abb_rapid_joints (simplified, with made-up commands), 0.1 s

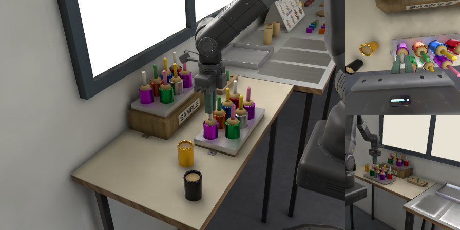R joints -23 28 105 0 47 23, 441 91 123, 0 0 -100, 0 -100 0, 11. Torso joints 424. Base. Camera 60 863 607, 48 -72 -50, -85 -52 -7
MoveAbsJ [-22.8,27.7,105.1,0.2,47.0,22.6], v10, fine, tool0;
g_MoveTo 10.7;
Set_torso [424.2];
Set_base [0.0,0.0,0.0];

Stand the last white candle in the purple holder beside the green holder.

MoveAbsJ [-22.9,27.8,105.2,0.2,47.1,22.7], v20, fine, tool0;
g_MoveTo 21.7;
Set_base [0.1,0.1,0.0];
